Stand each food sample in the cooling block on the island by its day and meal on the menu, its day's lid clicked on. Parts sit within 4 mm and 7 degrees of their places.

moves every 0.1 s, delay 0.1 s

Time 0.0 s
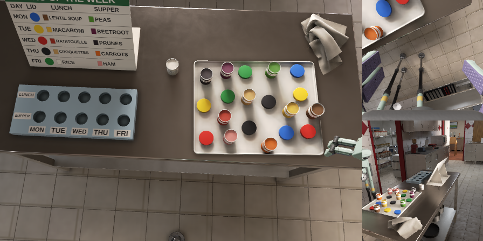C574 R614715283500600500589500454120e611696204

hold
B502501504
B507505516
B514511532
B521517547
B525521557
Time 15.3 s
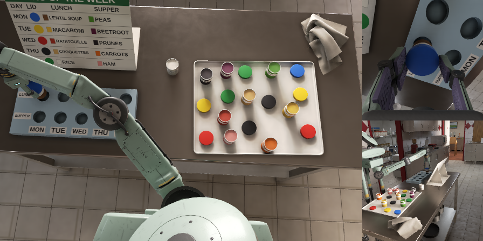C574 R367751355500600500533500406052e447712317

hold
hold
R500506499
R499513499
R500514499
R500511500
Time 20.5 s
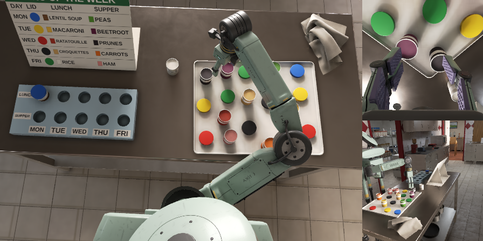C574 R540749373499600500422500438066e573709291

R555500507500511499500e504496490
R556499507500511499500e503499493
R554500507500511500500
R554500507500512500500
R556500507500512499500
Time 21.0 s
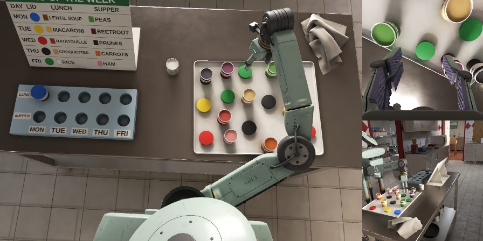C574 R570749376499600500410499456066e574709288

R554501507501511499500
R554503508501511499500
R554508508500511499500
R551513508500511499500
R545523507500511499500
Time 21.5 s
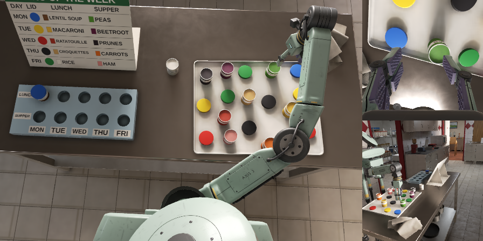C574 R599752379498600500403498476066e571713296

R536534505501511498500
R522538504501510498500
R510534502500508499500
R501522502500505499500
R499510501
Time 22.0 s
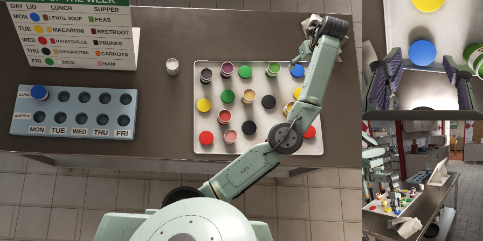C574 R610769380500600500400500492066e572722299

hold
hold
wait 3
R501500499
hold
hold
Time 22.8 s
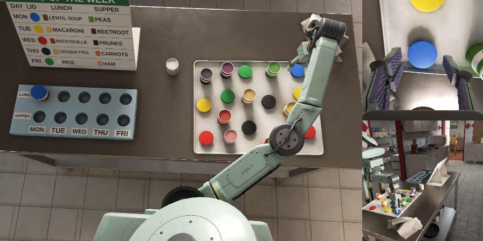C574 R610769380500600500400500492066e573722298

hold
R499507500
R499514500
R500515500
R500510500
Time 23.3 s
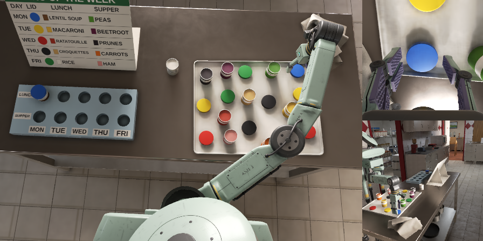C574 R610774380500600500400500492066e574724298

R500505500
hold
hold
R500500500500500500473
hold
hold
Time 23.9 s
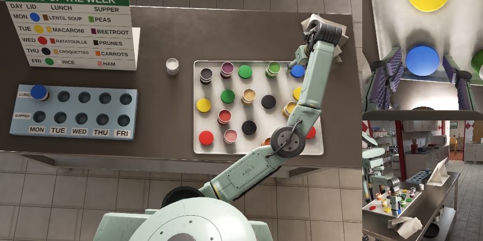C574 R610775380500600500400500492063e574725297

hold
hold
hold
hold
hold
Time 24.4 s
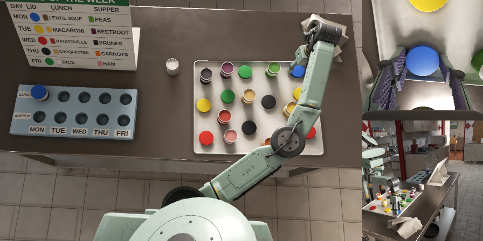C574 R610775380500600500400500492052e574725297

hold
hold
R500488500
R498475500
R492464499500497500500
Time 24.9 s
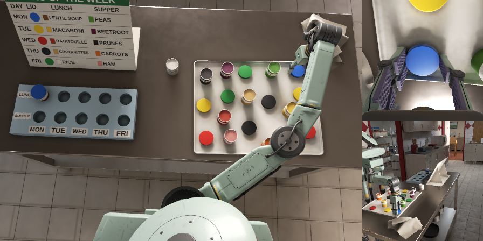C574 R609770380500600500400500492052e573722298

R486462498500493500500
R475467496500489500500
R466476495500486501500
R461484494499484501500
R461491494499485501500
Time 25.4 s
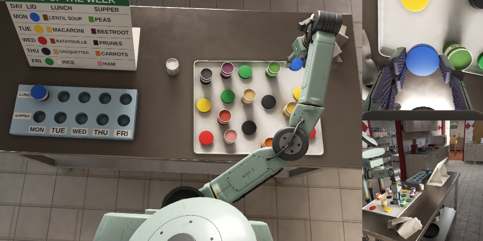C574 R597755378500600500403501474052e574714292

R467496496500488501500
R475499497500491501500
R487500498500495501500
hold
hold
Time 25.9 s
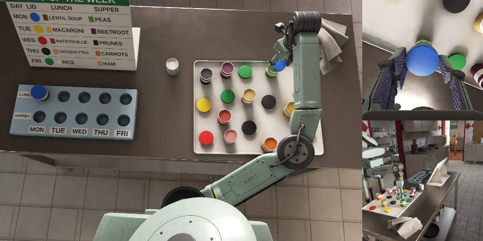C574 R584753377500600500409500459052e575712289

hold
R499509502
R498517504
R498518504
R499515502
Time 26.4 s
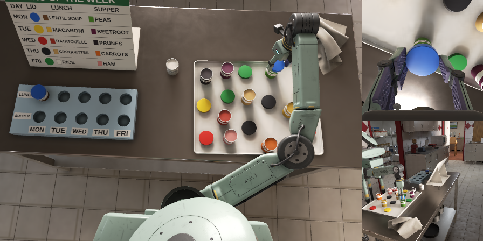C574 R584758378500600500409500459052e576715290

R500512500
R500512499
R500512500
R500513500
R501514500
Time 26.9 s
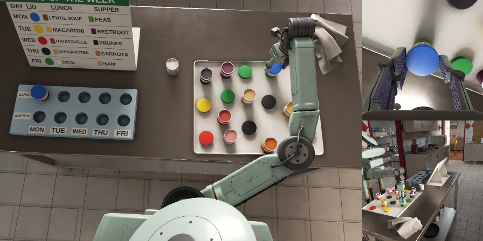C574 R584762378500600501409501459052e577717289

R501512500
R500506500
R500499500
R500492500
R500486500
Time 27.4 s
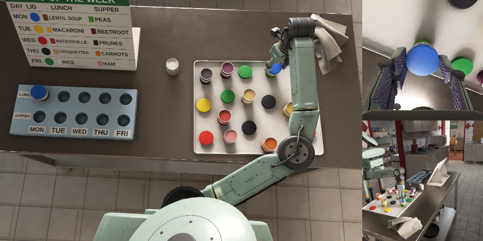C574 R584762378500600500409500459052e576716289

R500488499
hold
R500499500
hold
R499497500
R496486500
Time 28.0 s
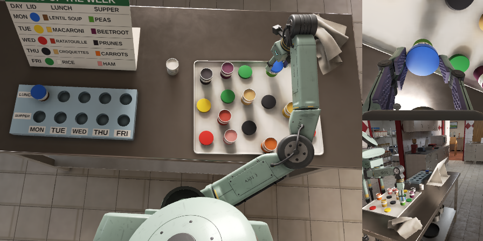C574 R584758378500600500409500459052e576715289

R490474498500499500500
R474471494500496500500
R458477490500493500500
R449485488499491500500
R446490488499491500500
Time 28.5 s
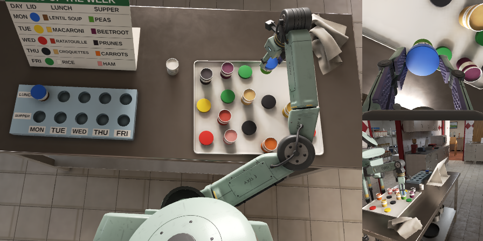C574 R568746375500600500413501451052e574708287

R445493488499491501500
R446495487500491501500
R446497487500492501500
R445498488499492501500
R445499488499491501500
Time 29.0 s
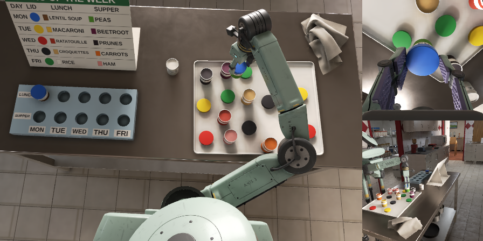C574 R541744369500600500421501439052e572704288

R445499488500491501500
R444499487500491500500
R445500488500491500500
R446500488500491501500
R444500488499491501500e484502524
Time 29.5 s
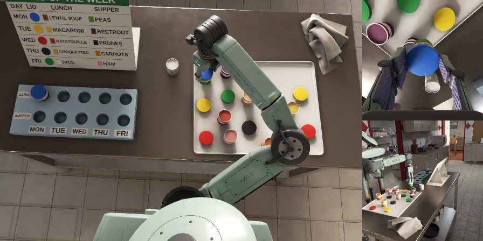C574 R512744363501600500432501426052e566701295

R444500488499491501500e482508529
R444500488500491501500e479505528
R446500488500491500500
R445499487500491500500
R445500487500491500500
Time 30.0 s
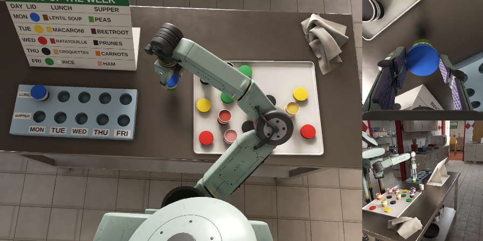C574 R479744357501600500447500415052e553701310

R446500488500491501500e468504527
R446500488500491501500e464511531
R446500488500491501500e461506526
R446500488500491500500e458498520
R446499488500491500500e456496517
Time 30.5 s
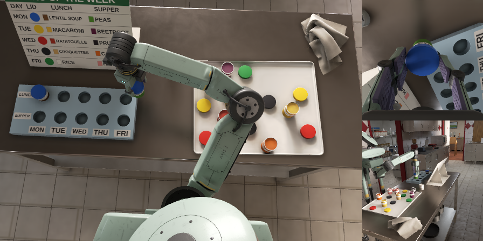C574 R449744351501600499462500408052e533702324

R445499488501492501500
R445500488501492501500
R446500488500491501500
R445500487500491501500
R444500487500491501500
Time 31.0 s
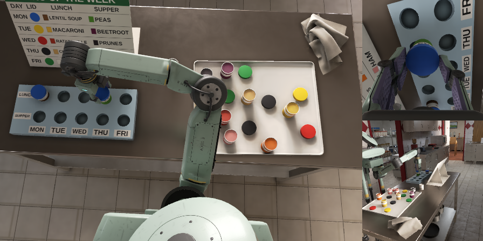C574 R423744345500600499476499403052e507701330

R445500488501491501500
R445501488501491501500
R446502488500491501500
R446503488500491501500
R447505489501491501500
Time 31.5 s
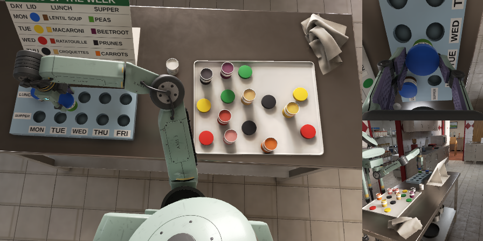C574 R393745339500600499492499400052e478703329

R446507488501491501500
R450509489501492500500
R462512492500494500500
R475513496500495501500
R488508499
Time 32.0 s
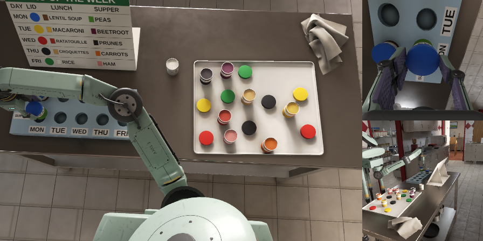C574 R368749334501600499506499400052e454708321

R496503500
hold
hold
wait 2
R500506501
R499512501
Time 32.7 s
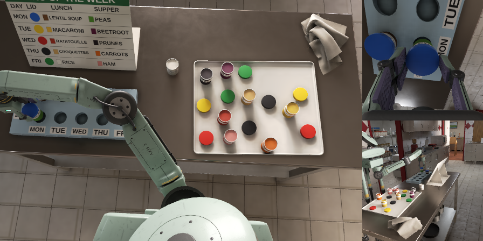C574 R366751334500600499508499400052e454709321

R499514501
R499511500
R500511499
R500512500
R500511500
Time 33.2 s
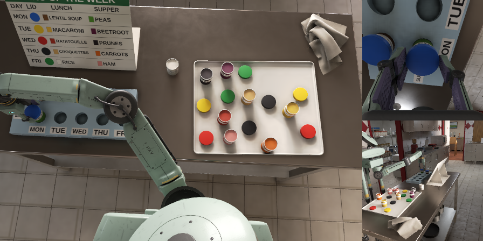C574 R366759334500600499508499400052e454712323

R500508500
R500504500
hold
hold
R500502500500500500514
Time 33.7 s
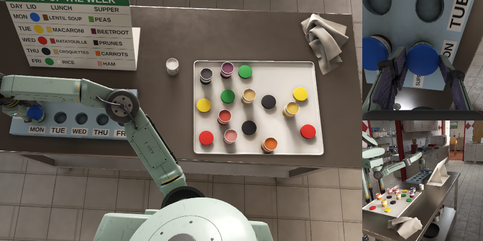C574 R366760334500600500508500400052e455713323

hold
hold
hold
hold
hold
R506496501
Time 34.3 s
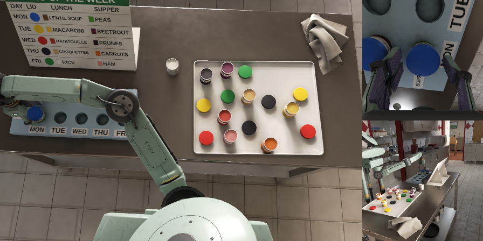C574 R366761334500600500508500400066e455713324

R518489502
R534485504
R547488506
R555492507
R557494506
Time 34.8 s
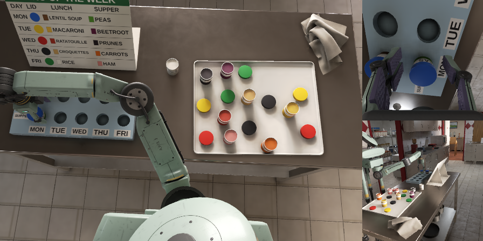C574 R382756335499600500508500400066e474708330

R558496506
R558498506
R558498507
R558498507
R558499506
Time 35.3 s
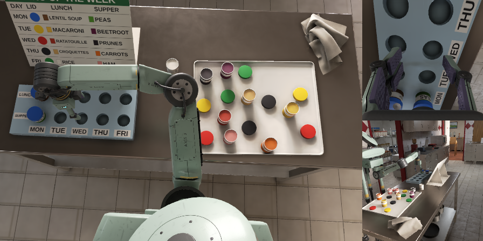C574 R412754338499600500508500400066e505706333

R557500506
R557501506
R557501506
R557500506
R558500507
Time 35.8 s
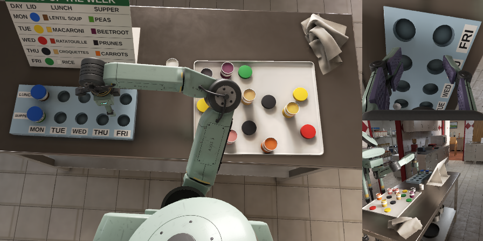C574 R446754341499600500508500400066e534708326

R557500507
R557500507
R557500506
R557500506e541506468
R558500507e539499462
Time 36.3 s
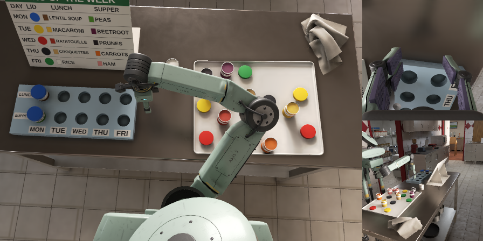C574 R473754343499600500508500400066e559714312

R556500506e534502464
R557500506e532499461
R557500506e528496459
R558500507e524500462
R556500506e519499464
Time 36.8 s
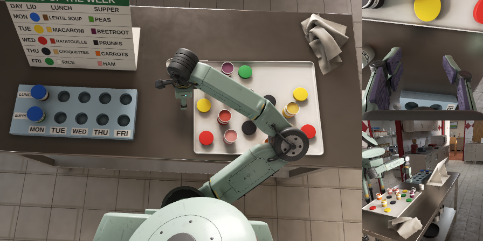C574 R507754346499600500508500400066e575714290

R556500506e516495463
R556500506e514499467
R556500506
R556500507e509500474
R556500507e505492475
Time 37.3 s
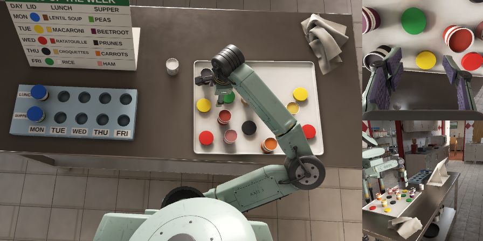C574 R538754349499600499508499400066e582714273

R557500506e504496479
R557500506
R556500507
R557500507
R556501506
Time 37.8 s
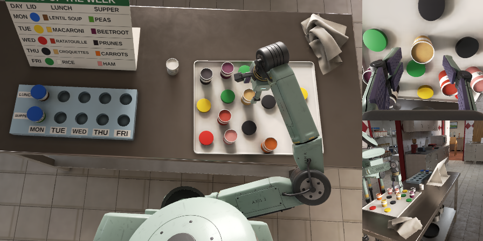C574 R565754352499600499508499400066e584715266

R557500507
R557500507
R556501507e496490504
R556502507e495490508
R550510506
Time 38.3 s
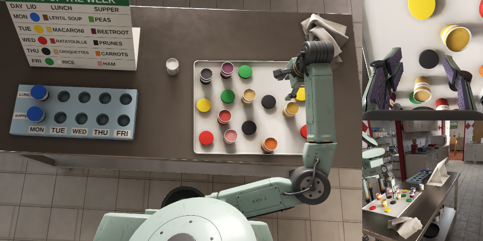C574 R599754354499600499508499400066e583714268

R539527505
R524535505
R510534503
R500523502
R499511500
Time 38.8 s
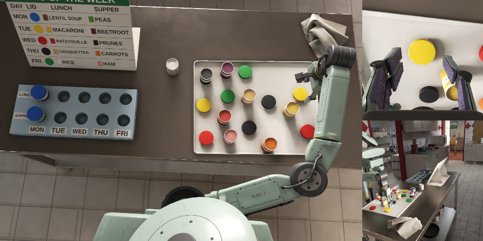C574 R610768355499600499508499400066e585722270

hold
hold
R499499501
hold
hold
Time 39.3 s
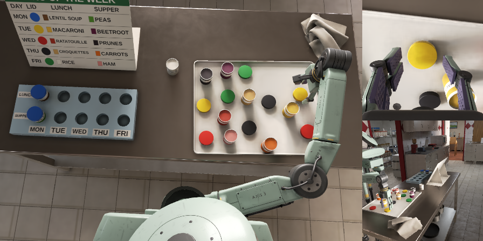C574 R610769356500600500508500400066e585722270

R499500501
hold
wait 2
R500506499
R500513499
R500514499
